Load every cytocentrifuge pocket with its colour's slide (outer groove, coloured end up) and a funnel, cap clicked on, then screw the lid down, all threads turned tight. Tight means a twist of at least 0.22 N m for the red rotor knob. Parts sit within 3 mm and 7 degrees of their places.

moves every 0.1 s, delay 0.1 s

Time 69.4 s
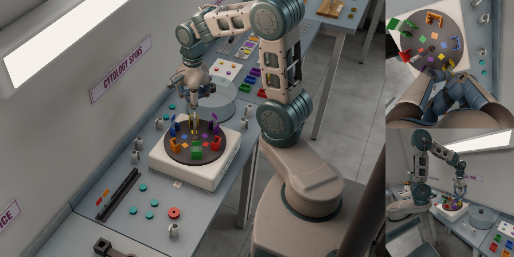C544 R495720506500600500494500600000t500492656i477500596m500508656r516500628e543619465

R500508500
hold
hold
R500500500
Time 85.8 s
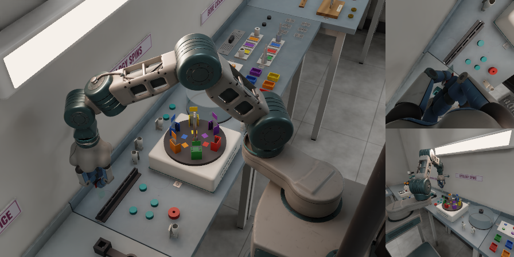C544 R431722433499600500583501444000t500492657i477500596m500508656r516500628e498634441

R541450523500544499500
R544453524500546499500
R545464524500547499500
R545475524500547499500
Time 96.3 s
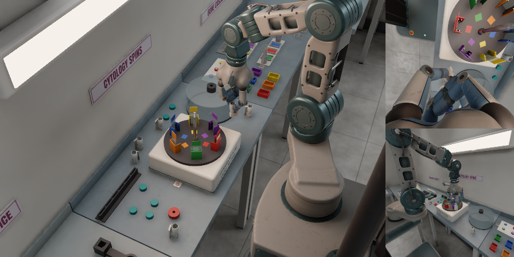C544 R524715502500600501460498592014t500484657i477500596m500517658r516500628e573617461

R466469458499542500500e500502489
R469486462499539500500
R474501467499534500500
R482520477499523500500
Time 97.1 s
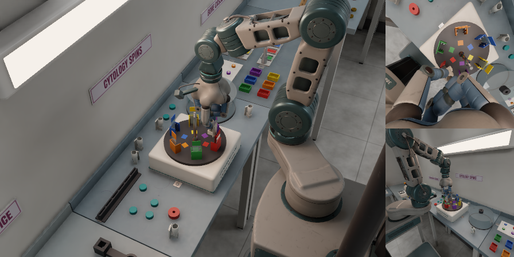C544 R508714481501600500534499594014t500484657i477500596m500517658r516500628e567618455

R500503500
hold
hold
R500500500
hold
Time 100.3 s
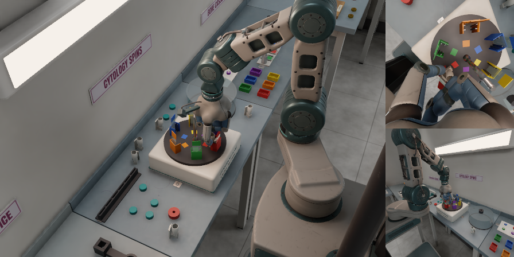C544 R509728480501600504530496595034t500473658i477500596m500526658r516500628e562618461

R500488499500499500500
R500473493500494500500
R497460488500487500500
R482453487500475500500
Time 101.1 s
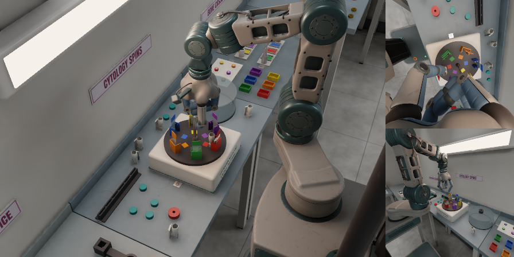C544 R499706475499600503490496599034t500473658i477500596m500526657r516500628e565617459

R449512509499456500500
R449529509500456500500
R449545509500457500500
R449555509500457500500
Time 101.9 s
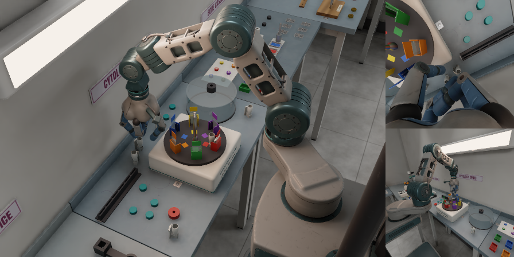C544 R457729481500600500402500520034t500473658i477500596m500526657r516500628e516632467

R485521501501487501500
R494508500
hold
R500500500500500501500
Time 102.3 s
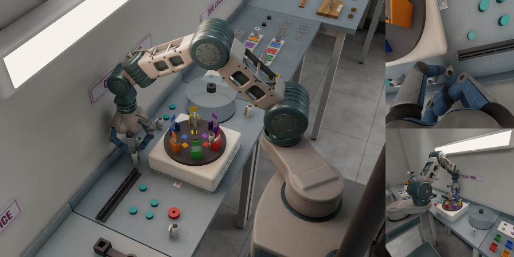C544 R447742482500600500401500490034t500473658i477500596m500526657r516500628e507640468

hold
hold
R500505499
R500509499500500499500
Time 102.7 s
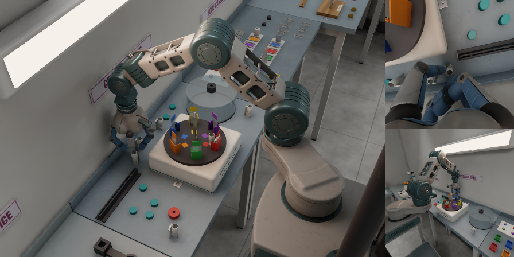C544 R447742482499600500401499490034t500473658i477500596m500526657r516500628e508640468

R500512499
R500512500
R501511500
R501509500
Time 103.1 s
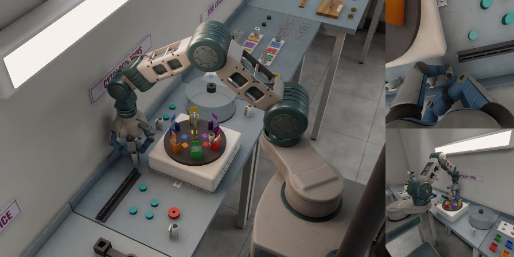C544 R447746482500600500401500489034t500473658i477500596m500526657r516500628e505642468

R500505500
hold
hold
Rt500511500m500491500
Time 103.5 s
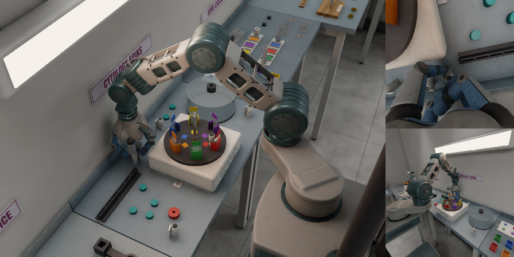C544 R447749482500600500401500490034t500473658i477500596m500526657r516500628e505643468

hold
Rm500491500
hold
Rm500495499
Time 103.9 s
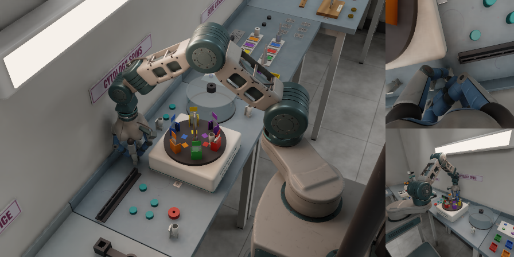C544 R447749482500600500401500490016t500483658i477500596m500518658r516500628e505643468

Rt500503499m500493499
Rt500504498m500492498
Rt500505497m500491497
Rt500506496m500491496
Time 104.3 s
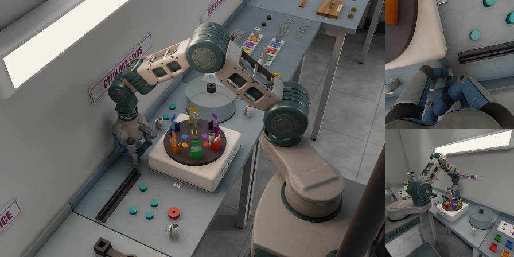C544 R447749482500600500401500490015t500483658i477500596m500517659r516500628e505643468

Rt500507496m500491494
hold
hold
R500495500
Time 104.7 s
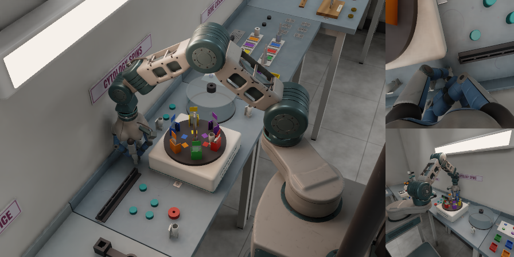C544 R447749482500600500401500490014t500484657i477500596m500517658r516500628e505643468

R501488500
R505473501500497500500
R511459502500492500500
R523448502500484500500
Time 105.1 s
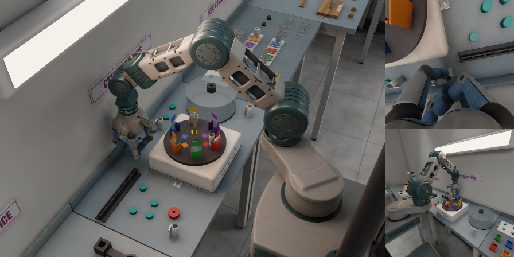C544 R448741482500600500401500486014t500484657i477500596m500517657r516500628e507640468

R533445502500477500500
R539444501500473500500
R542446500500471499500
R543455500500470499500
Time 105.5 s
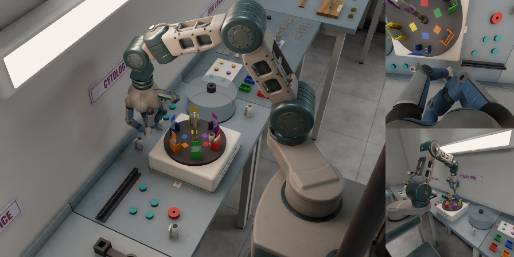C544 R460721483499600500409499459014t500484657i477500596m500517657r516500628e525628467

R543468501500470499500
R542484504500470499500
R539498508500470498500
R526513517500472499500
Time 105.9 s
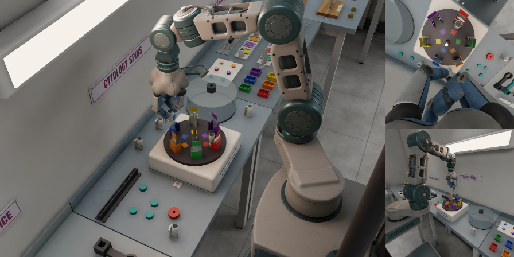C544 R480707484499600501439500421014t500484657i477500596m500517657r516500628e545621465

R512523523499476499500
R502523520499484499500
R498516511500492500500
R498508504501497500500
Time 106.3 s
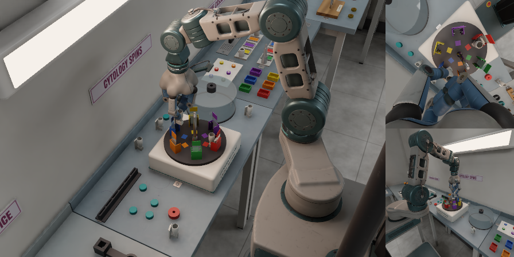C544 R485715492500600499465500406014t500484657i477500596m500517657r516500628e547621468

hold
hold
hold
R500500499
hold
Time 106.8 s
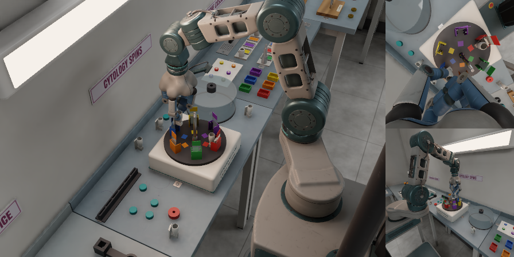C544 R485716492500600500466500406014t500484657i477500596m500517657r516500628e546622468

hold
hold
R498503502498497500500e499505505
R496506504496495500500
R497509503
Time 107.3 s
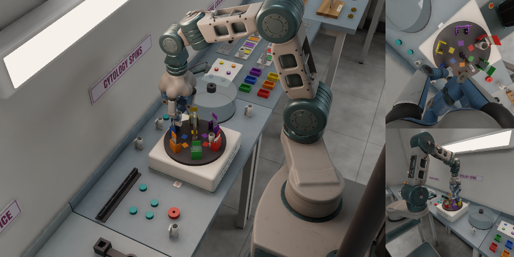C544 R484717493501600499469499405014t500484657i477500596m500517657r516500628e545623469

R498510501
R500512499
R501514500
R500516500
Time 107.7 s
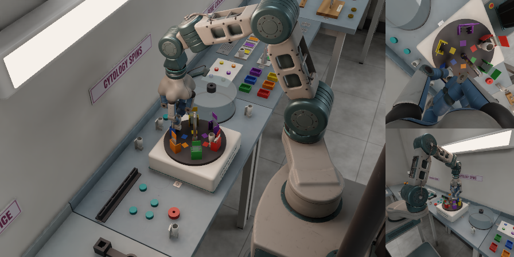C544 R483722493501600497470497405014t500484657i477500596m500517657r516500628e543625471

R500515500
R500512500
R500508500
hold
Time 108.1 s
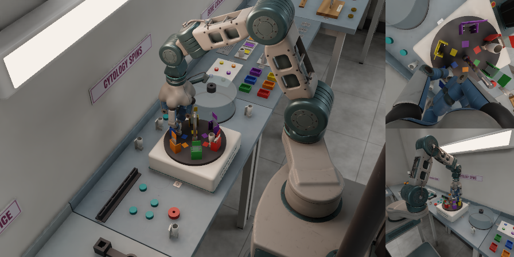C544 R483728493500600497470497405014t500484657i477500596m500517657r516500628e541626472

hold
Rt500490500m500510500
Rt500484499m500509499
Rt500486498m500509499
Rt500493500m500507500
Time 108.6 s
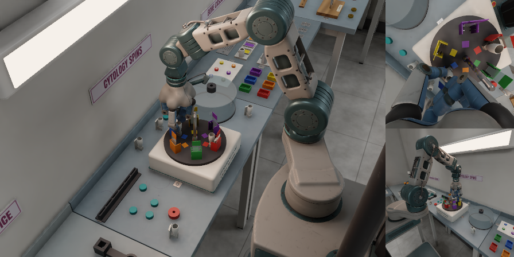C544 R483728493500600497470497405027t500476656i477500596m500522657r516500628e541626472

Rt500501502m500502501
Rt500504502
hold
Rm500499500
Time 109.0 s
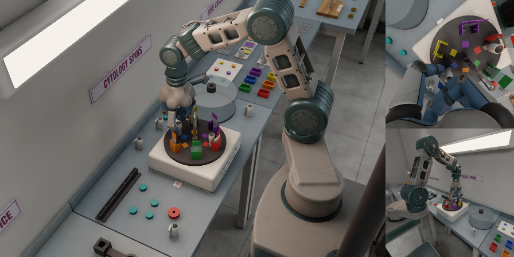C544 R483728493500600497470497405037t500471657i477500596m500527657r516500628e541626472

hold
hold
R500494500
R499486501
R497473505500502500500
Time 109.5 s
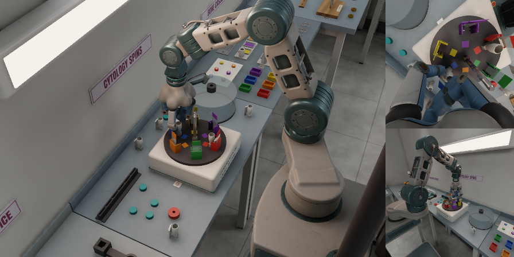C544 R483728493500600497470497405034t500473657i477500596m500527658r516500628e541626472

R494464510500504500500
R489470518500507500500
R485484525501509500500
R482501530501511500500
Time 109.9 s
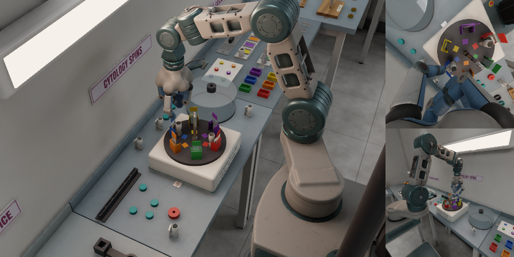C544 R481715497500600497465497406034t500473657i477500596m500527657r516500628e542624472

R481514532501512500500
R481532532501512500500
R480547531502512500500
R482554529502511500500
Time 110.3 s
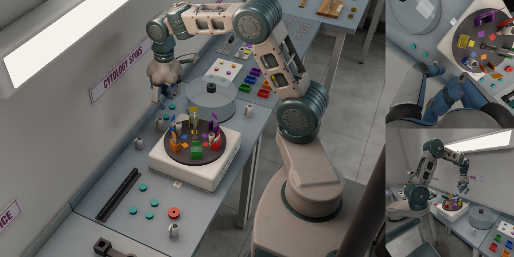C544 R473720510500600498450498414034t500473657i477500596m500527657r516500628e532630479

R485551526502510500500e474532520
R490537517501507501500
R495522509501504501500
R498509503
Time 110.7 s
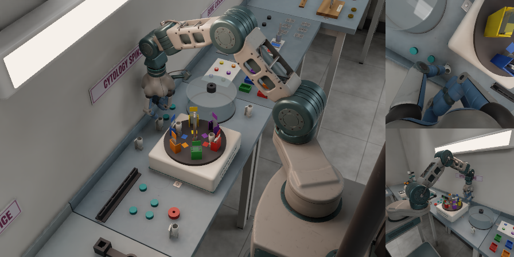C544 R467740521500600499438500421034t500473657i477500596m500527657r516500628e521642487

R499503501
hold
hold
hold
R500500500500496500500
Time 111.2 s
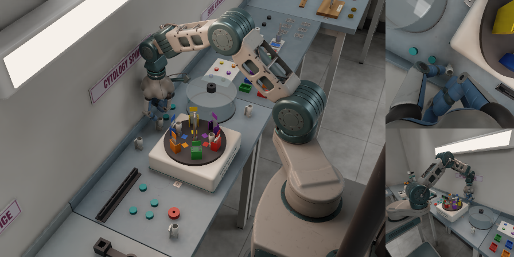C544 R466743522500600500437500422034t500473657i477500596m500527657r516500628e520644487

R501500500500491500500
R501500500500483500500
R500500500500477500500
R500500500500479500500
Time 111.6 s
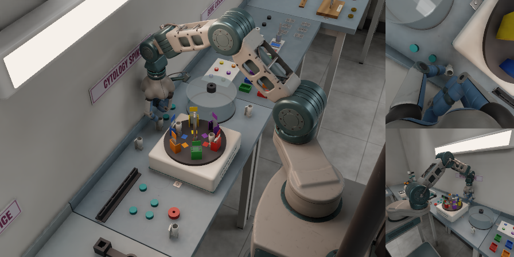C544 R466743522500600500448500414034t500473657i477500596m500527657r516500628e520644487

R500500500500486500500
hold
hold
hold
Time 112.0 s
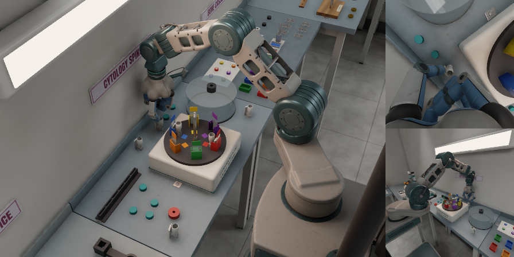C544 R466743522500600500468500405034t500473657i477500596m500527657r516500628e520644487

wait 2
R500504499501500500500
R499509499
R499512499
R500512500500500499500
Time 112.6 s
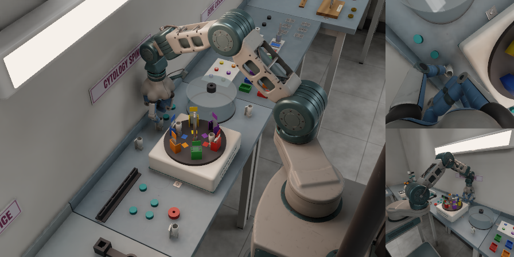C544 R466744521500600501468500405034t500473657i477500596m500527657r516500628e520645487

R500511500
R500509500
hold
R500501500
